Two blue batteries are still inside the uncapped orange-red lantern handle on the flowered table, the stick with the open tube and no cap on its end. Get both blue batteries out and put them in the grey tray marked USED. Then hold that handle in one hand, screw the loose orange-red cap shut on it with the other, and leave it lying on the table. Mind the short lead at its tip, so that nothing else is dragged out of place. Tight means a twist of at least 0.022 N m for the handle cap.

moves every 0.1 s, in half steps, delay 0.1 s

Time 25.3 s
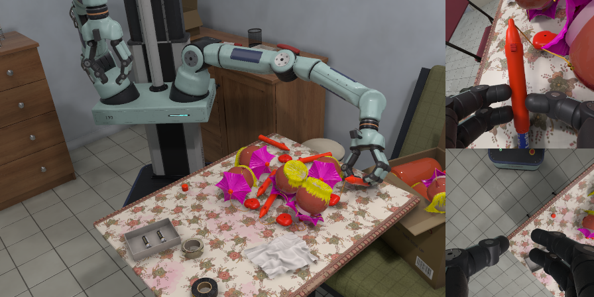C530 R408606555500600500600500491028t500474676i515525678m485525678e377574629 L596701530476567429431539560014t500518657i515481660m485482659e549638639

hold
hold
hold
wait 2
R512508505500504497500 L497502500503500495500
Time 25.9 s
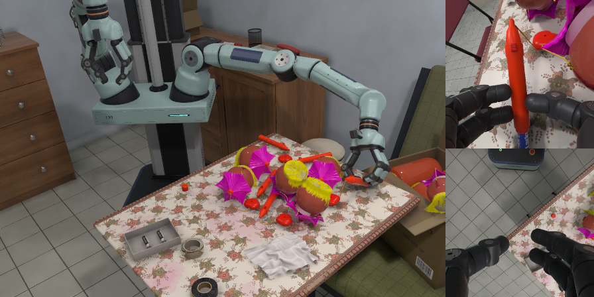C530 R408606555500600500600500491028t500474676i515525678m485525678e377574629 L596701530476567429431539560014t500518657i515481660m485482659e549638639

R527516514502510493500 L497502500508500491500
R549526524505516488500 L500500500513498487500
R567536530507522484500 L505498503517496483500
R582544533507528481500 L520486515521492485500
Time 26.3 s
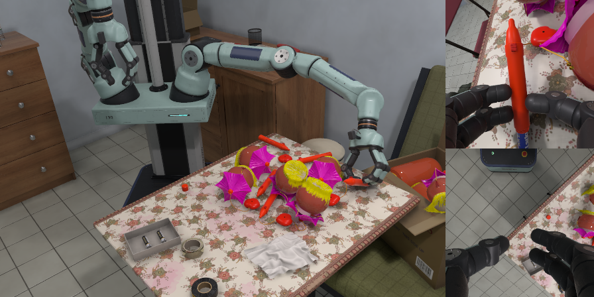C530 R416611558506600503598494482028t500474676i515525678m485525678e374569633 L596702530482573434433540563014t500518657i515481660m485482659e548631638

R586544535508530478500 L536474530522486489500
R589542532509530477500 L543466540523480494500
R590542530509530477500 L538464539523476496500
R590540527508530475500 L520468533521474501500
